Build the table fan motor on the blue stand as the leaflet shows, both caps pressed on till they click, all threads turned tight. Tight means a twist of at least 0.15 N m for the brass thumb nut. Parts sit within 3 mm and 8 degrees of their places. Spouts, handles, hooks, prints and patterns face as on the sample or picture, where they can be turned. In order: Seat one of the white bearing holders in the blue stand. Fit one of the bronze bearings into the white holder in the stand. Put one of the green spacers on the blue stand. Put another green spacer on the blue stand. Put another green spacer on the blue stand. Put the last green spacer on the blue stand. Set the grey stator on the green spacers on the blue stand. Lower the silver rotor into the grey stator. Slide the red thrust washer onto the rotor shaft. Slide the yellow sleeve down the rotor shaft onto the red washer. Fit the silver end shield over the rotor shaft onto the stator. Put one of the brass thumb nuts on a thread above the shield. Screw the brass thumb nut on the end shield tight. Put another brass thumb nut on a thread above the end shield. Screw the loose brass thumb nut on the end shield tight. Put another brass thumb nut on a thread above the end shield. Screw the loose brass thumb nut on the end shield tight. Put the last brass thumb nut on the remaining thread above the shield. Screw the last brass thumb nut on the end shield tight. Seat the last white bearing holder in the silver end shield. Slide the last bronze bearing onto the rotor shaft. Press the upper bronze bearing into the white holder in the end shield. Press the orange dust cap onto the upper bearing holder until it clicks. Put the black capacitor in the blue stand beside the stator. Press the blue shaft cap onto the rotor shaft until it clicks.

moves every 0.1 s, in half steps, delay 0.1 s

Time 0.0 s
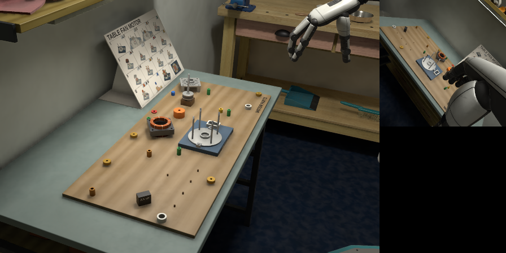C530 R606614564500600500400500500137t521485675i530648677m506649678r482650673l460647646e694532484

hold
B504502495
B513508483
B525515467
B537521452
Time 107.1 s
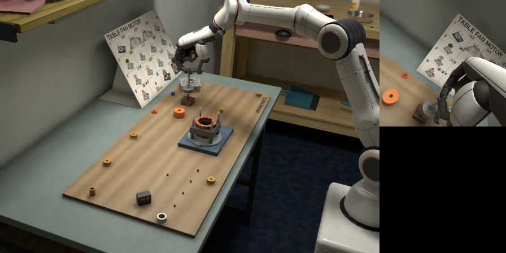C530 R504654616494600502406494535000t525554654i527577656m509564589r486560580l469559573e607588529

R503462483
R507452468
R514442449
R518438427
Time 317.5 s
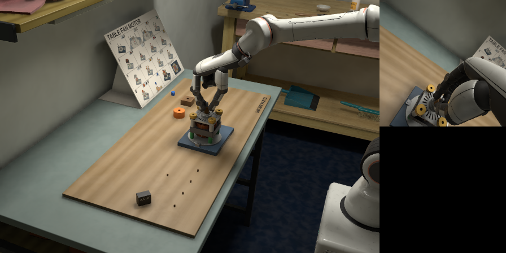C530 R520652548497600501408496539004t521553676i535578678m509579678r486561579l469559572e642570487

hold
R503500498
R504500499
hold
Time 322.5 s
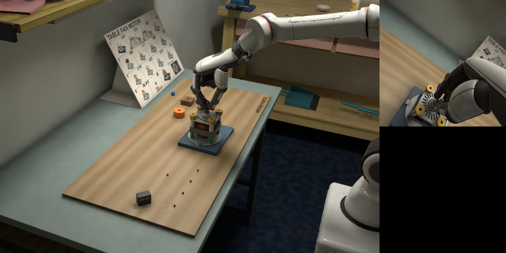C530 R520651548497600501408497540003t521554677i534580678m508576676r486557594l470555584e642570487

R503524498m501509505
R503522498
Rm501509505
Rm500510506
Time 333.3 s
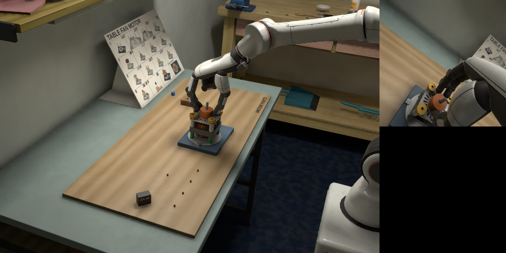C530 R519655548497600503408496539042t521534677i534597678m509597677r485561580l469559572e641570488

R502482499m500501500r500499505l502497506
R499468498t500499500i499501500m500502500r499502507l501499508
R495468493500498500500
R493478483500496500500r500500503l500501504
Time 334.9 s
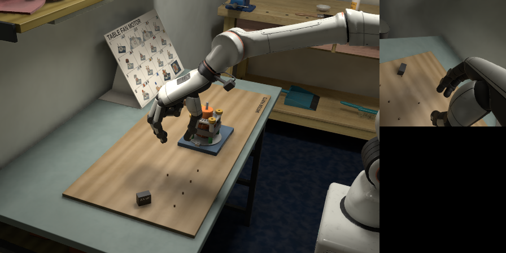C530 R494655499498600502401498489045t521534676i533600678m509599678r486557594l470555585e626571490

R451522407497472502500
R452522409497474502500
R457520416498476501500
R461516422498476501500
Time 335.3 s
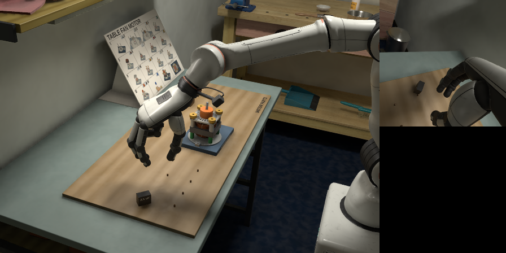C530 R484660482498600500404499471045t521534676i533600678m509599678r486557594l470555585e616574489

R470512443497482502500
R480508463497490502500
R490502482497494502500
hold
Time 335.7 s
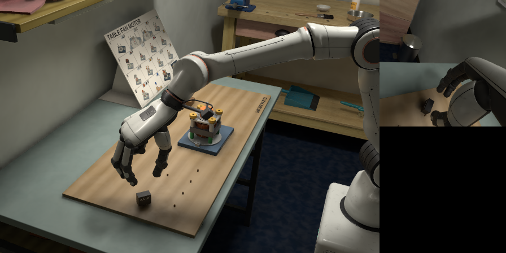C530 R477663468499600500409499458045t521534676i533600678m509599678r486557594l470555585e607577487

hold
hold
hold
hold
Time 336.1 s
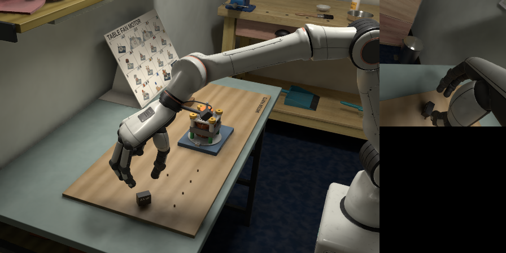C530 R477663467498600499410498457045t521534676i533600678m509599678r486557594l470555585e607577488

hold
R504496502
hold
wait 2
R502514503
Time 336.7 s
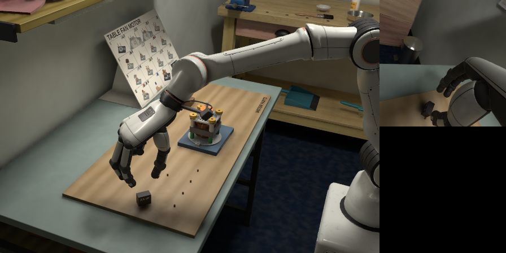C530 R477663468498600499410498457045t521534676i533600678m509599678r486557594l470555585e607577488

R502532503
R504552502
R503556501t500503500i500496500m500498500
R503550501t500505500i500494500m500496500
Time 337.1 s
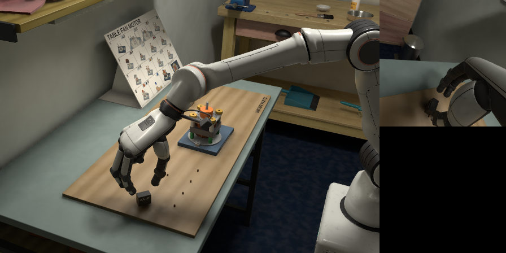C530 R477671468498600499410498457045t521534676i533600678m509599678r486557594l470555585e605578488

R503532501
R504514502t500504500i500494499m500496500
Rt500504500i500494499m500496500
Ri500495500m500496500
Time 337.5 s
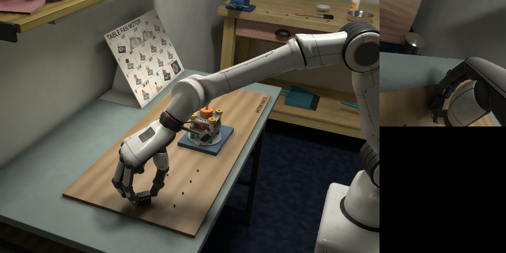C530 R477677468498600499410498457034t521539677i533593678m509595678r486557594l470555585e603579488

Rt500499500i500501500m500496500
R503498501i500501500m500496500
Rt501504499i500497499m501500500
Rt501509498i500494499m500498499r500500497l500501497
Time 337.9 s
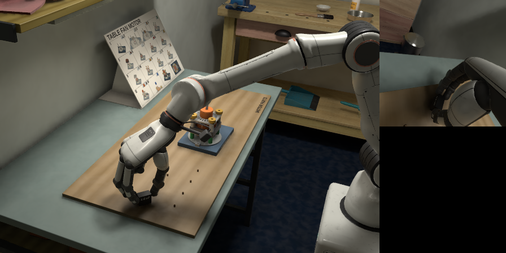C530 R477677468498600499410498457033t521538677i534593678m509591678r486557594l470555585e603578488

Rr500500496l501500496
Rt501509498i499495499m500496498r500500496l501501496
Ri499495499r500500496l501501496
Rr500500496l501501496
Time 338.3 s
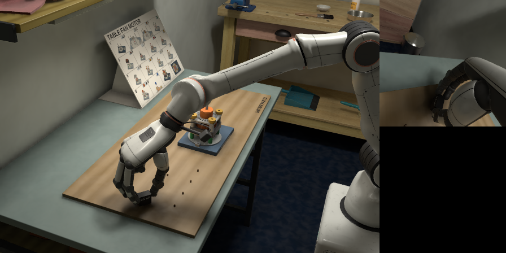C530 R477677468498600499410498457030t521540676i534591678m509591677r486557590l470556581e603578488

Rt501509498r500501496
R503494501r500501496l500501497
R504478502r500501496l500501497
R503456505500502500500
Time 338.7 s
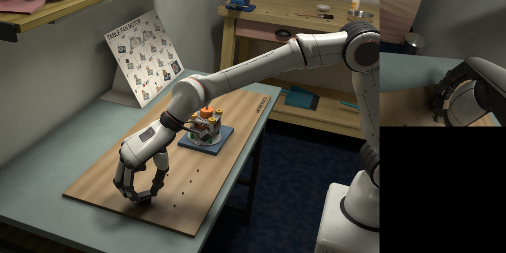C530 R477677468498600499410498457030t521540676i534591678m509591677r486558585l470557577e603578488

R507430514500504500500t501510498i499494498r500501496l500501497
R513410523500506500500
R520404537500508500500t502511498m499496499r499502498l500501498
R527406550500512500500t502512498i499493499m499495499r499502499l500501499
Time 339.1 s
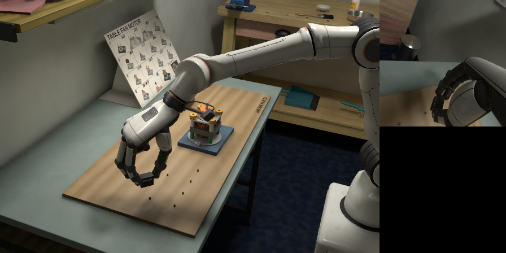C530 R479659472498600499408497461030t521540676i534591678m509591677r486559581l469559573e611575488

R534414564499516498500r499502499
R540420572499518498500t502512497i499492498
R543430580502520499500m500495498r500501499
R544440586502522499500
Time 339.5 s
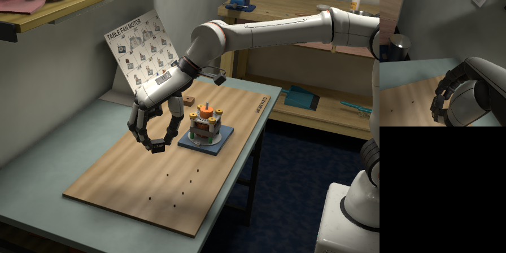C530 R486644485497600498404497472029t521540677i534591678m508591678r486560580l469559573e619573490

R548450591501522497500
R550458594501524497500
R551464596502524499500
R550472597502524499500
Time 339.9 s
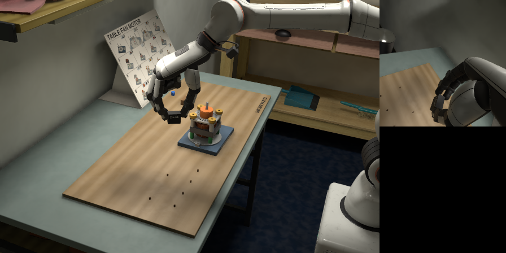C530 R496633505497600499401497489029t521540676i534590678m509591677r486561580l469559572e629571490

R551480599501526497500
R553488602501526497500
R553496602502526499500
R552506600503526498500
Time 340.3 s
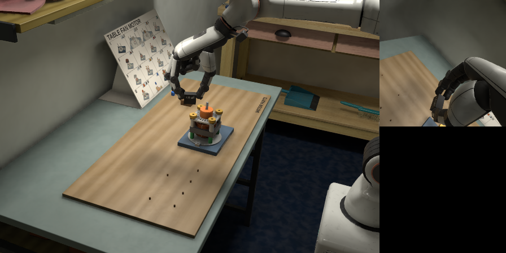C530 R507630526497600498400497508029t521540676i534590678m509591677r486561580l469559572e636570489

R553518599503524498500
R550526597502524499500
R544534586502522499500
R538538573502518499500
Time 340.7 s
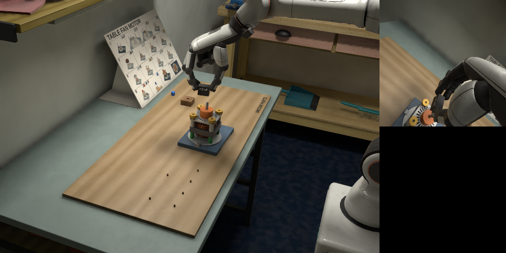C530 R517634547497600499404497526029t521540676i534590678m509591677r486561580l469559572e639570489

R528534551503514498500
R518526534503510498500
R515528529502508499500
R517538532502508499500
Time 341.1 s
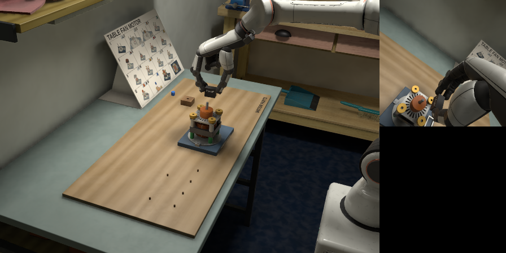C530 R522640557497600500407498535029t521540676i534590678m509591677r486561580l469559572e639570489

R522558539502510499500
R523576540500510500500
R518590534500508500500
R514588524502506499500
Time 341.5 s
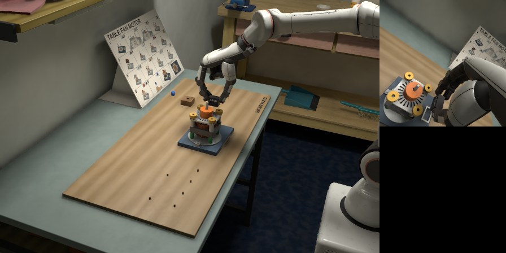C530 R527657566498600499409498542029t521540676i534590678m509591677r486561580l469559572e636570492

R509570513
R506546505501502502500
R504522502501502502500
hold
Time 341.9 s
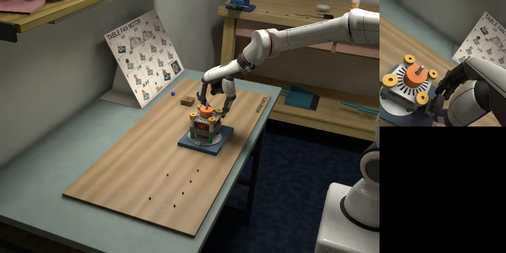C530 R528668568498600499410498544029t521540676i534590678m509591677r486561580l469559572e634571494

hold
hold
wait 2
R501500497t503513497m500497499
hold
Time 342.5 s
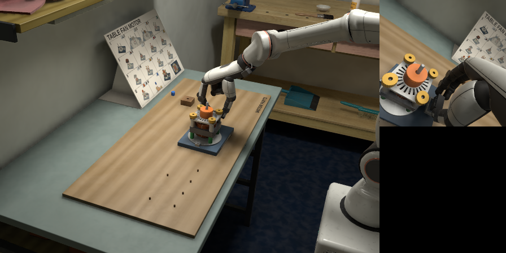C530 R528668568498600500410498544029t521540676i534590678m509591677r486561580l469559572e634571494

hold
hold
R500508500
R500516500497502499500
R500518500
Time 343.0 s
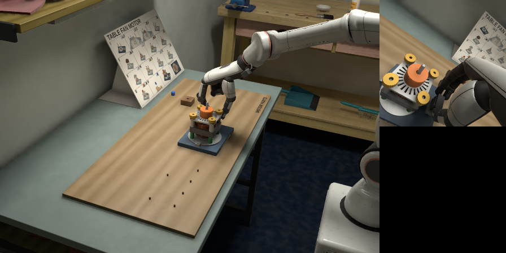C530 R528669568498600500410498544030t521540676i534591678m509591678r486561580l469559572e634571494

R500512500498500501500
R500508500
hold
hold
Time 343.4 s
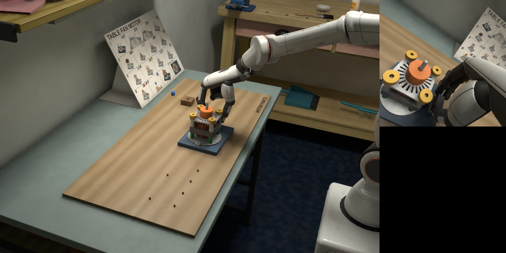C530 R527672568498600498411499545030t521540676i534591678m509591678r486561580l469559572e632571495

hold
R502504499t501506499i499496499m500498500
R502508499t500499500i500499500m500499500
R502508499i500501500m500501500
Rt500499500i500502500m500502500
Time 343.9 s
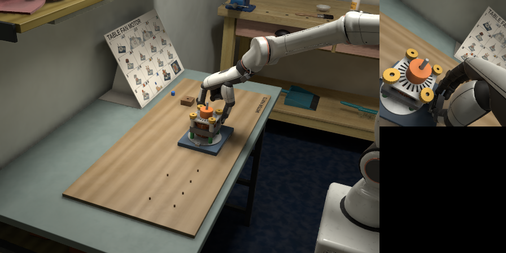C530 R527674568498600499411498545032t521539677i534591678m509591678r486561580l469559572e632571495

Rt500499500i500503500m500503500
Rt500498500i500503500m500503500
Rt500496500i500503500m500503500
Rt500498500i500503500r500499502l500499502
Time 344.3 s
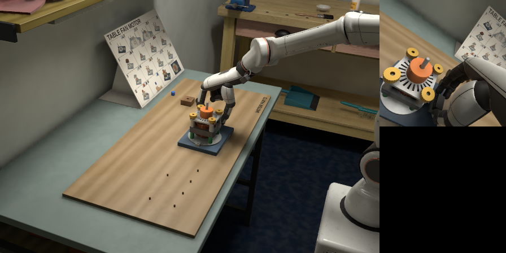C530 R528674568498600499411498545036t521537677i534594678m509594678r486561580l469559572e632571495

Rr500496505l500500504
Rm500501500r500497509l501497507
R500496500i499500500r500499506l501499504
R500480500r500500504l501498506
